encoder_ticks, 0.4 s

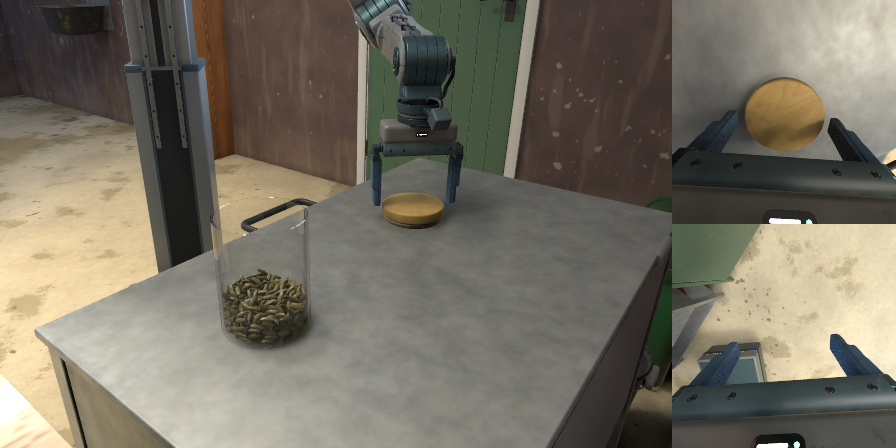R joints 41 22 61 17 -104 -11, 685 -464 206, 0 0 -100, 0 -100 0, 110. L joints -7 34 95 34 -87 3, 410 467 39, 0 0 -100, 0 -100 0, 110. Torso joints 857. Camera 1193 265 353, -91 9 -41, 10 100 0
2515,2297,2744,2238,867,1927,110,1967,2440,3126,2436,1062,2078,110,857

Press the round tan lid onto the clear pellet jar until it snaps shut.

2515,2297,2744,2239,867,1927,110,1971,2427,3105,2423,1077,2065,110,857
